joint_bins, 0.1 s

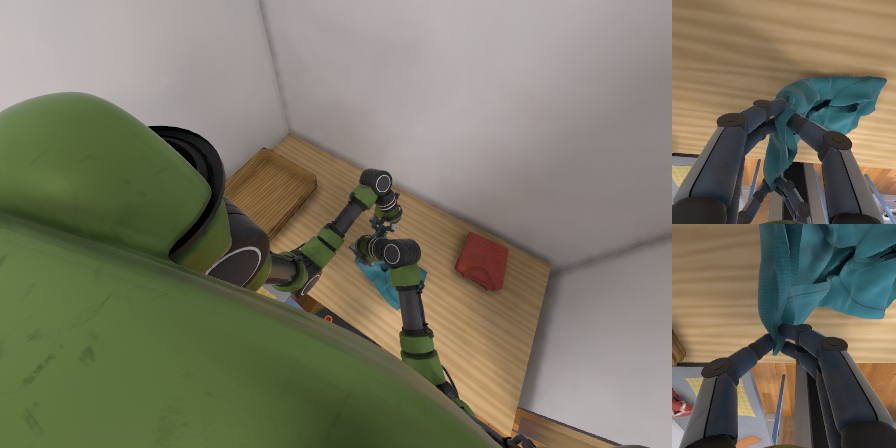R joints -41 -5 112 33 -74 131, 353 100 192, 4 12 -99, -1 -99 -12, 1, tips 0 -17 144, 12 2 146, -12 2 146. L joints -8 7 101 40 -101 108, 492 99 193, -2 2 -100, -1 -100 -2, 0, tips 0 5 145, 12 -5 146, -12 -8 146. Torso joints 774. Base. Camera 86 35 960, 38 25 -89, 55 -84 0

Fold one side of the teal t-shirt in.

124 133 117 129 136 128 0 128 128 128 128 128 128 128 128 128 134 127 125 126 128 120 1 128 128 128 128 128 128 128 128 128 128 128 128 128
